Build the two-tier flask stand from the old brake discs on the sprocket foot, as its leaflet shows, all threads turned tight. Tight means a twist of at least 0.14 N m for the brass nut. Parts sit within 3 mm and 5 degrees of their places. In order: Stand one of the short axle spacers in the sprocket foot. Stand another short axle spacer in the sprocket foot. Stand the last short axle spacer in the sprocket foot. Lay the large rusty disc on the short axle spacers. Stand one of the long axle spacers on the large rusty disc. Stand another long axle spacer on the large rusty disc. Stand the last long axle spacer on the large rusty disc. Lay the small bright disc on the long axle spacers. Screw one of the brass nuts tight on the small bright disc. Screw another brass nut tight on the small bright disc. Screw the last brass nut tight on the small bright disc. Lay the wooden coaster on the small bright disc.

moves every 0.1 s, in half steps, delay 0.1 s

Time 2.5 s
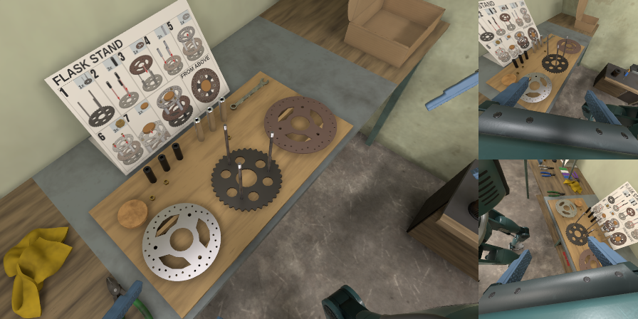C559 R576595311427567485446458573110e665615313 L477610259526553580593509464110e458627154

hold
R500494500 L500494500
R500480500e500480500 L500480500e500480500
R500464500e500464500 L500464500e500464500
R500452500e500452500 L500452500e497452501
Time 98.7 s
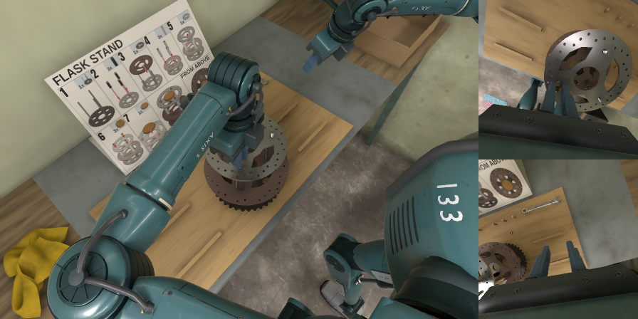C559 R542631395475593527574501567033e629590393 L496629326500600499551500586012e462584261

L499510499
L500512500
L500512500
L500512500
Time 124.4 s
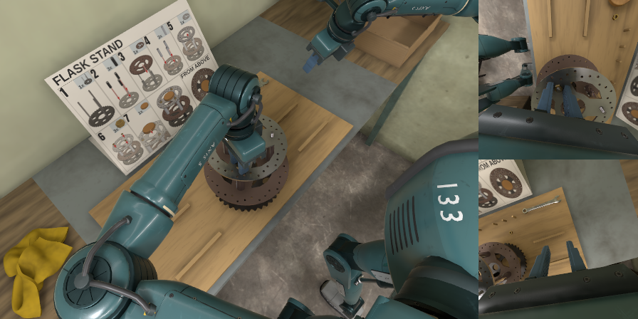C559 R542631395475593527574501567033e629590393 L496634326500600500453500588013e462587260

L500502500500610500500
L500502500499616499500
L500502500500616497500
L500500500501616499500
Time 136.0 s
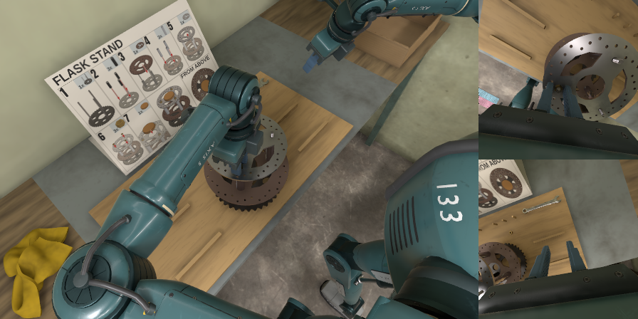C559 R542631395475593527574501567033e629590393 L496635326500600500541500591021e462587260

L500500500500538500500
L500500500500570500500
L500500500501588499500
L500500500501592499500
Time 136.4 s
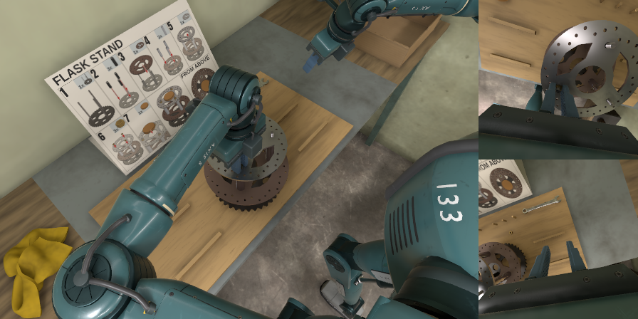C559 R542631395475593527574501567033e629590393 L496635326500600500574500567012e462587260

L500500500501592499500
L500500500500592500500
L500500500500592500500
L500500500501590499500
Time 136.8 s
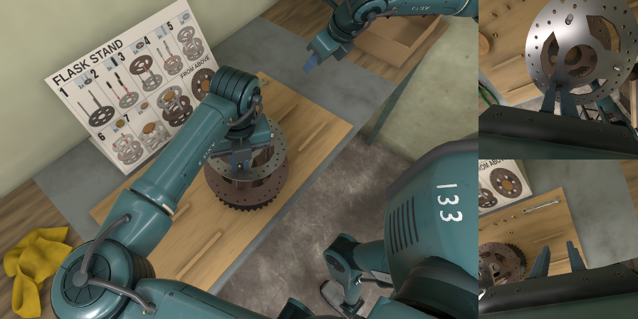C559 R542631395475593527574501567033e629590393 L496635326500600500600500507012e462586260

L500500500501578499500
L500500500500564500500
L500500500500556500500
L500500500499550499500
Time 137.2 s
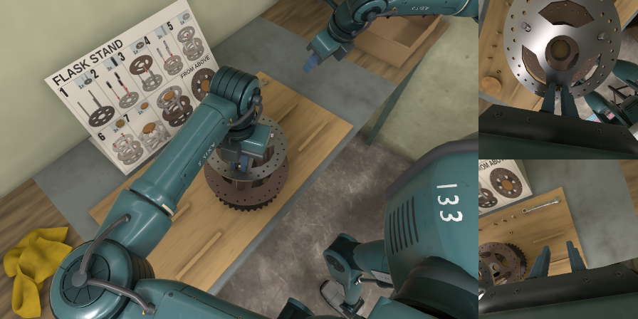C559 R542631395475593527574501567033e629590393 L496635326500600500591500459012e462586260

L500500500499534499500
hold
hold
hold
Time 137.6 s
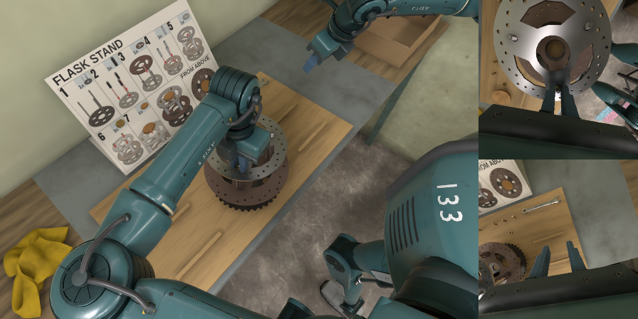C559 R542631395475593527574501567033e629590393 L496635326500600500585500447012e462586260

L500500500500502500514
hold
hold
hold
L500486500500498500500
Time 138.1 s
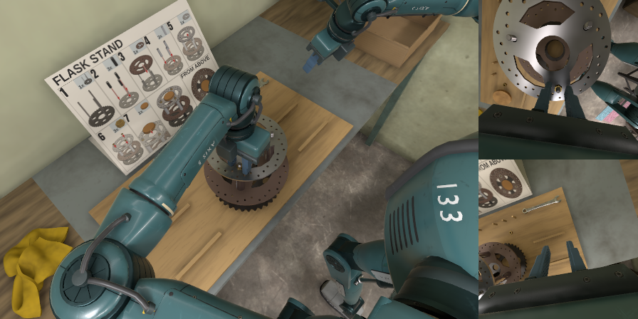C559 R542631395475593527574501567033e629590393 L496635326500600500584500446026e462586260

L497462500500496500500
L487452501500488500500
L476464500500474500500
L469478501500466500500
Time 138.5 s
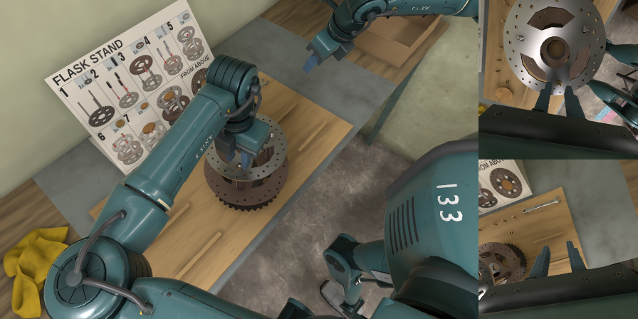C559 R542631395475593527574501567033e629590393 L494628326500600500587500451026e462582260

L467484500500462500500
L467486500500462500500
L467488500500462500500
L469490501499462501500
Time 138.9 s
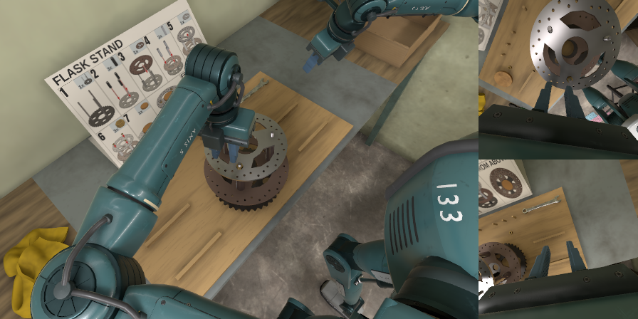C559 R542631395475593527574501567033e629590393 L487624326500600500597500477026e461581257

L469494501499462501500
L469498501500462500500
L467502500501462501500
L469506501501462501500
